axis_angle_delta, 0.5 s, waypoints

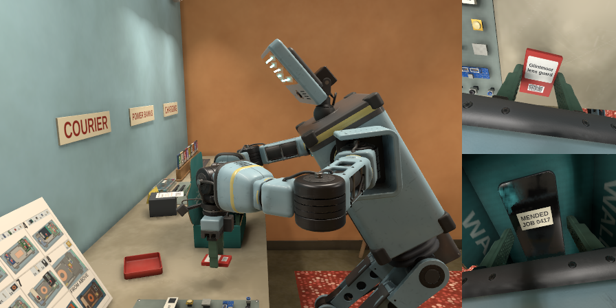R 475 16 15, 1 0 -100, 100 0 1, 84. L 447 358 73, 1 1 -100, -10 -100 -1, 49. Base. Camera 292 1267 494, 12 -98 -16, -99 -11 -4

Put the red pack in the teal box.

right position: -0.2 -0.2 5.6; rotation: -0.19 -0.46 -0.87 1.1; gripper: 8.1
left position: 0.2 -5.2 1.2; rotation: -0.03 0.02 1.00 1.3; gripper: 4.7
base: 0.0 0.0 0.0
